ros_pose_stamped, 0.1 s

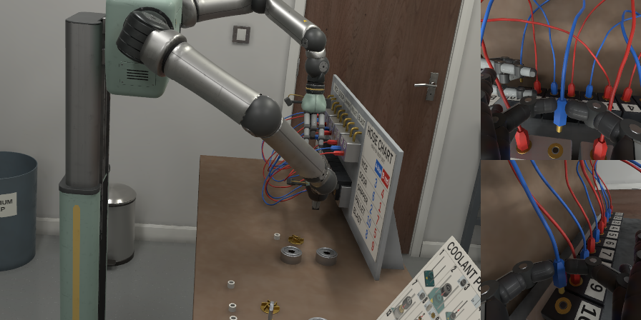R 598 36 80, 8 87 -48, -1 48 87, 8, tips 0 -15 127, 23 87 141, 0 10 130, -23 78 145. L 579 138 219, 3 -12 -99, 3 99 -12, 7, tips 0 14 128, 23 -78 145, 0 -11 132, -23 -77 145. Base. Camera 266 -1769 818, 5 94 -34, 100 -1 9
right_pose: {position: {x: 0.5984, y: 0.0355, z: 0.0803}, orientation: {x: 0.018, y: 0.861, z: 0.507, w: 0.037}}
right_gripper: {position: 0.0078}
right_thumb: {thumb_x: 0.0000, thumb_y: -0.0153, thumb_z: 0.1271}
right_index: {index_x: 0.0230, index_y: 0.0870, index_z: 0.1413}
right_middle: {middle_x: 0.0000, middle_y: 0.0102, middle_z: 0.1301}
right_ring: {ring_x: -0.0230, ring_y: 0.0779, ring_z: 0.1452}
left_pose: {position: {x: 0.5789, y: 0.1380, z: 0.2186}, orientation: {x: 0.012, y: 0.998, z: -0.062, w: 0.016}}
left_gripper: {position: 0.0069}
left_thumb: {thumb_x: 0.0000, thumb_y: 0.0137, thumb_z: 0.1282}
left_index: {index_x: 0.0230, index_y: -0.0783, index_z: 0.1453}
left_middle: {middle_x: 0.0000, middle_y: -0.0110, middle_z: 0.1324}
left_ring: {ring_x: -0.0230, ring_y: -0.0775, ring_z: 0.1449}
base: {forward: 0.0000, left: 0.0000, turn_left: 0.000}

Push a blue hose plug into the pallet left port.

right_pose: {position: {x: 0.6037, y: 0.0343, z: 0.0802}, orientation: {x: 0.020, y: 0.862, z: 0.505, w: 0.042}}
right_gripper: {position: 0.0000}
right_thumb: {thumb_x: 0.0000, thumb_y: 0.0010, thumb_z: 0.1148}
right_index: {index_x: 0.0230, index_y: 0.0867, index_z: 0.1415}
right_middle: {middle_x: 0.0000, middle_y: -0.0123, middle_z: 0.1165}
left_pose: {position: {x: 0.5875, y: 0.1360, z: 0.2187}, orientation: {x: 0.013, y: 0.998, z: -0.063, w: 0.025}}
left_gripper: {position: 0.0000}
left_thumb: {thumb_x: 0.0000, thumb_y: -0.0026, thumb_z: 0.1169}
left_index: {index_x: 0.0230, index_y: -0.0782, index_z: 0.1454}
left_middle: {middle_x: 0.0000, middle_y: 0.0180, middle_z: 0.1091}
left_ring: {ring_x: -0.0230, ring_y: -0.0776, ring_z: 0.1448}
